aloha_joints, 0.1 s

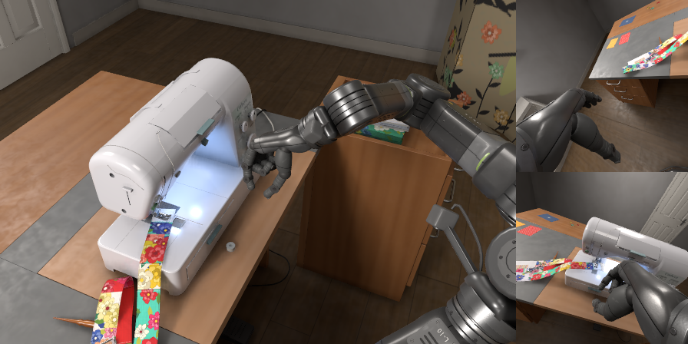R joints -48 82 81 125 62 -85 81, 429 -478 990, 33 14 -93, 62 -78 9, 10, tips 15 28 123, 16 63 124, 6 44 74, -10 40 65, -21 39 59. L joints 122 8 -81 104 -102 100 -86, 432 -67 1033, 0 0 -100, -100 0 0, 96, tips 15 12 123, 21 -106 124, 4 -106 125, -13 -107 122, -28 -104 102. Torso joints 187. Camera 658 90 1563, -28 -70 -66, -93 36 1
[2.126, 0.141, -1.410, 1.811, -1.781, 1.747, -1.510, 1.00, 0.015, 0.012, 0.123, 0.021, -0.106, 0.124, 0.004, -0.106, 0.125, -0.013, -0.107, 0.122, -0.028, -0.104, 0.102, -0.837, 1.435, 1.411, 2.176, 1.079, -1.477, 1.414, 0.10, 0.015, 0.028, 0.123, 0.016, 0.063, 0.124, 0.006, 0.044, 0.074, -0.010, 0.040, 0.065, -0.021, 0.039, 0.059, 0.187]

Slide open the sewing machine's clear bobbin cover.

[2.126, 0.142, -1.410, 1.811, -1.781, 1.747, -1.510, 1.00, 0.015, 0.012, 0.123, 0.021, -0.106, 0.124, 0.004, -0.106, 0.125, -0.013, -0.107, 0.122, -0.028, -0.104, 0.102, -0.882, 1.481, 1.326, 2.135, 0.949, -1.439, 1.655, 0.17, 0.016, 0.024, 0.124, 0.015, 0.069, 0.126, 0.006, 0.044, 0.075, -0.010, 0.040, 0.066, -0.021, 0.039, 0.060, 0.187]
